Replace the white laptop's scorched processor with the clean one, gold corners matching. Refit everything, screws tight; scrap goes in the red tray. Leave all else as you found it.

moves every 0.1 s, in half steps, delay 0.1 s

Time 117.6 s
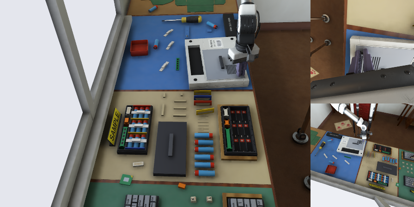C544 R575718517500600500413500451007e593617593

R500500500502368501500
R500500500502368501500
R500500500500368500500
R500500500500370500500
R500500500500370500500
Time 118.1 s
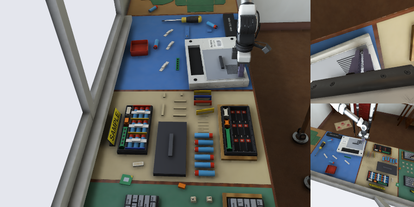C544 R575718517500600500506500400007e593618594

R500500500502368501500
R500500500502368501500
R500500500502368501500
R500500500500370500500
R500500500500368500500
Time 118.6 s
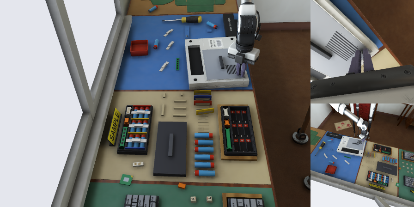C544 R575718517500600500593500462007e593618594

R500500500502368501500
R500500500502368501500
R499500502502370501500
R499500502500370500500
R499500502500368500500
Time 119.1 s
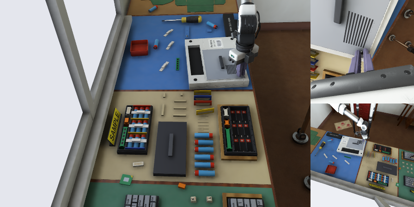C544 R575718517500600500574500567008e593619594

R499500502502368501500
R499500502502368501500
R499500502502368501500
R499500502502370501500
R499500502502370501500
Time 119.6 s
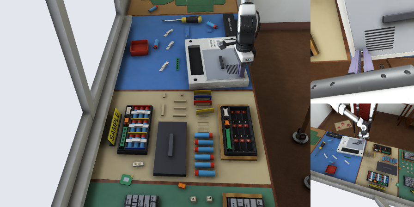C544 R575718517500600500471500596008e593620595

R500500500502368501500
R500500500502368501500
R500500500502396501500
R500500500502444501500
R500500500500482500500
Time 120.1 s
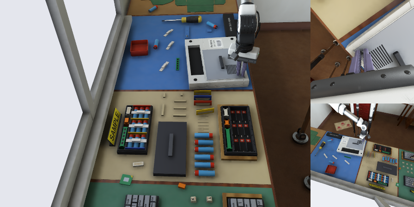C544 R575718517500600500406500535008e593620595

hold
hold
R500500500500500500510
R500500500500500500505
hold
hold
